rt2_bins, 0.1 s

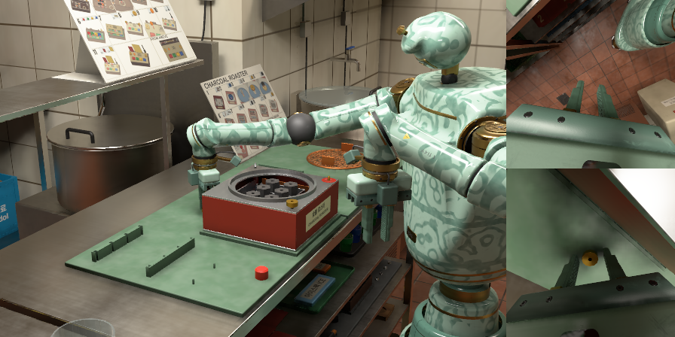R 648 -242 875, 0 0 -100, -23 97 0, 45. L 368 343 1038, 0 0 -100, -99 -13 0, 25. Base. Camera 761 1456 1567, -13 -94 -32, -99 14 -1

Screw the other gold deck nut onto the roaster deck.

0 128 128 127 128 128 128 151 128 128 128 128 128 128 196 128 128 128
